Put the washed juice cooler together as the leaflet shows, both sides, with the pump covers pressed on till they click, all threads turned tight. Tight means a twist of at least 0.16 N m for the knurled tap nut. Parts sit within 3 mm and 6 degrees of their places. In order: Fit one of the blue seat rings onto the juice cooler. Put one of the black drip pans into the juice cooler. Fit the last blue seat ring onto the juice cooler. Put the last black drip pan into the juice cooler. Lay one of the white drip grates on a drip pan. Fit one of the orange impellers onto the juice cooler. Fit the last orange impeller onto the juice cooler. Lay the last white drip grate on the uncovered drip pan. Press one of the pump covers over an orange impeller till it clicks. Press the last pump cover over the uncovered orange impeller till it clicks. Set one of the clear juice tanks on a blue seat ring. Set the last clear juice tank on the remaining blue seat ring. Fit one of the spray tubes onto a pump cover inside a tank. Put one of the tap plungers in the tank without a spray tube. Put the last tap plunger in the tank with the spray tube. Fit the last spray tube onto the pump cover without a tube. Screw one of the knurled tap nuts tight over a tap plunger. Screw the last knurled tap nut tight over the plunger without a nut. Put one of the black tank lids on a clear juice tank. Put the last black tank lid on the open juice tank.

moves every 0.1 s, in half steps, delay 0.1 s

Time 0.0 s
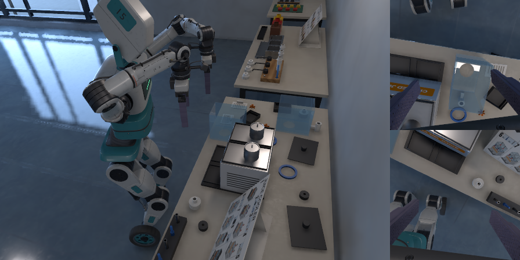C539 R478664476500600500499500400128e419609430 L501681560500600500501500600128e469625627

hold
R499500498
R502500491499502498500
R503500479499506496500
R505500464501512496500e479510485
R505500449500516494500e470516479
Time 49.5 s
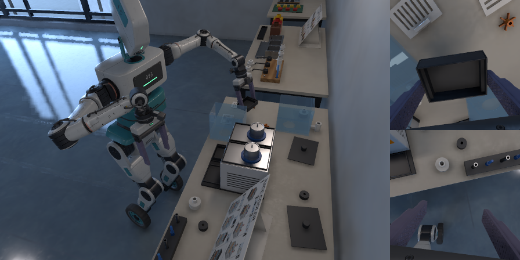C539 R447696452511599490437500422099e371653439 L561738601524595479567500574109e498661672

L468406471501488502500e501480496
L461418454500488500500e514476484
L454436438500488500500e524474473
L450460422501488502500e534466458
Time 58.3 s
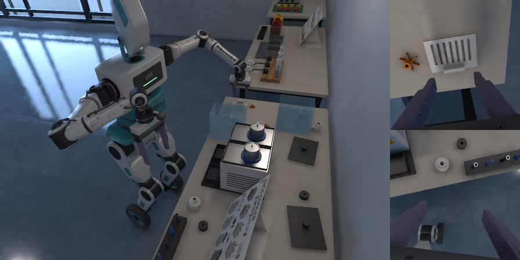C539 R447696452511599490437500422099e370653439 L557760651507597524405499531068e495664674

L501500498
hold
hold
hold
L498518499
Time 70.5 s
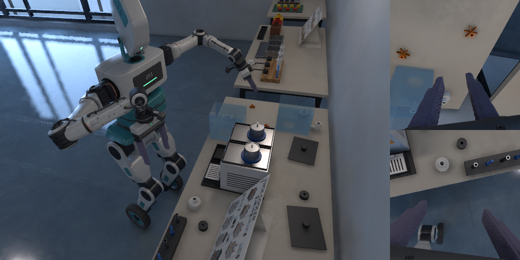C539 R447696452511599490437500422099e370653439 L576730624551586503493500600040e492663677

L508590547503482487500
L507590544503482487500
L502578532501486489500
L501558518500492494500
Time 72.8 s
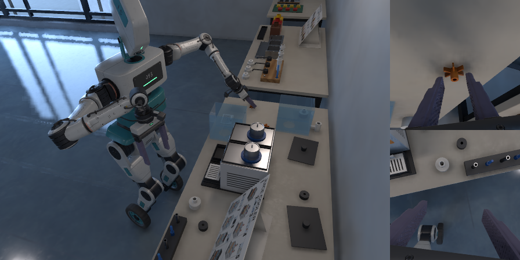C539 R447696452511599490437500422099e371653439 L578768637559579516475500597040e499667671

L500500500500500500460
L500500500
hold
hold
hold
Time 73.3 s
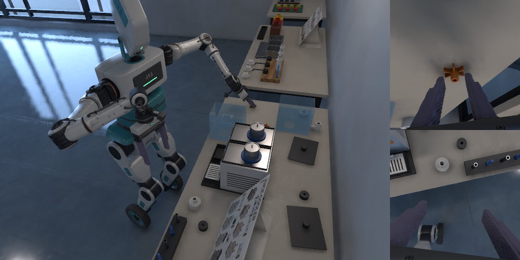C539 R447696452511599490437500422099e371653439 L578768637559579515475500597025e499667671

hold
hold
hold
L500484494
L499466482500504500500
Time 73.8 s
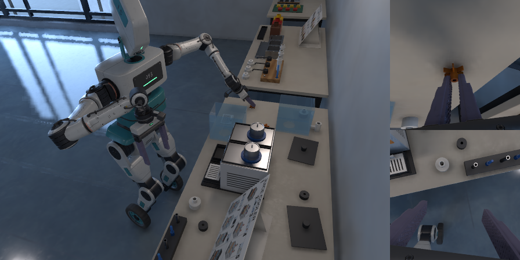C539 R447696452511599490437500422099e370653439 L578767637559579516475500597013e499667671

L497454451500510500500
L498448424500514500500
L499446409500518500500e519488485
L500444405500520500500e523484477
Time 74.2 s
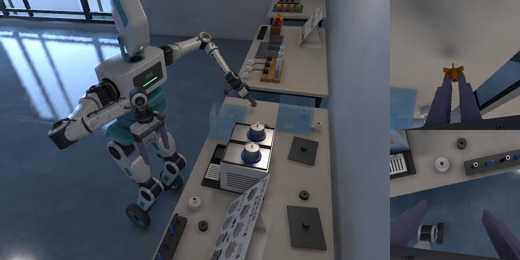C539 R447696452511599490437500422099e371653439 L577757625561579510483500599013e498666671

L499442403498518501500
L497444404498518501500
L497446404498520501500
L499446403500520500500
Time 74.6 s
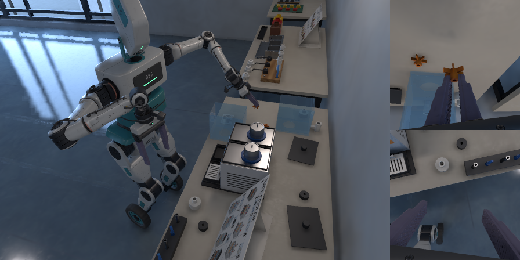C539 R447696452511599490437500422099e371653439 L577744603561579501498501600013e503663666

L499446401500520500500
L499448401498520501500
L499450403498518501500e529474447
L499450403498518501500
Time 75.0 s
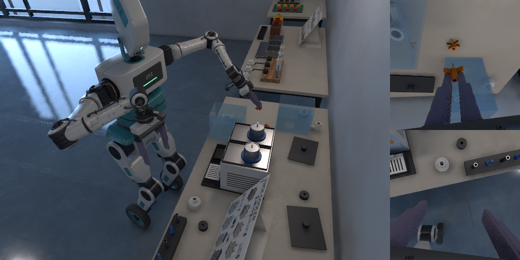C539 R447696452511599490437500422099e371653439 L576732581560579491513501599013e510660657

L499448401500520500500
L499450401500520500500
L499450401498518501500
L499450401498518501500
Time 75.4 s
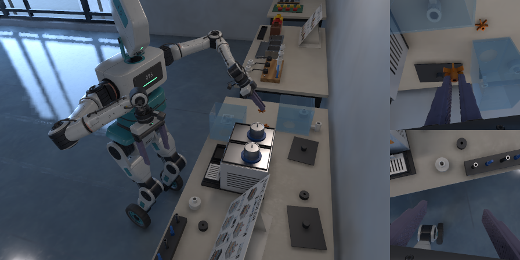C539 R447696452511599490437500422099e371653439 L576721559558579482527501596013e515654644

L499450401499520498500e514474434
L499450401499520498500e511472431
L497450402499518498500
L494452400499518498500
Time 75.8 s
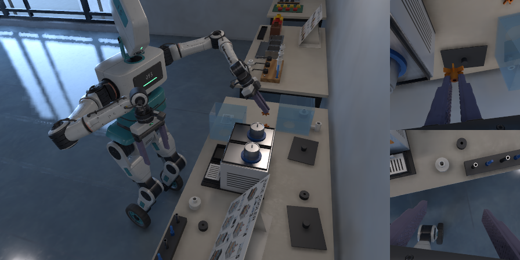C539 R447696452511599490437500422099e371653439 L576710537555579474541501591013e519649629

L490456399499518498500
L485460398499518498500
L477468398499518498500e492486422
L467474399499520498500e488486423
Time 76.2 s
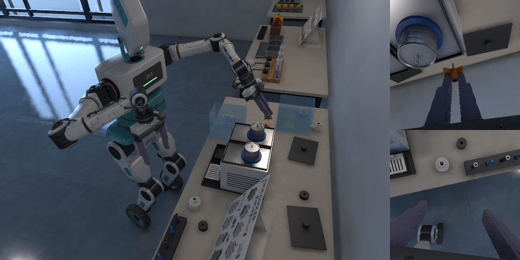C539 R447696452511599490437500422099e371653439 L573701515552579467553501585013e519646612

L455480402499518498500e485494427
L448488404500518500500e482498430
L442492408500518500500
L437492409499518498500
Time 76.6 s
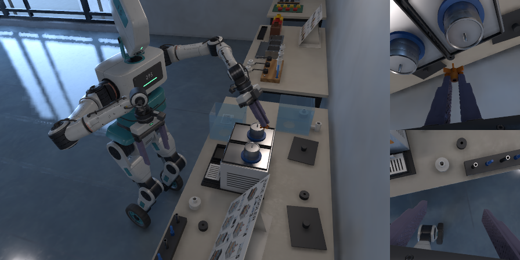C539 R447696452511599490437500422099e371653439 L563697493547579460565500576013e515644595

L436494414499514498500
L442496422500508500500
L459508449e476500455
L479520475
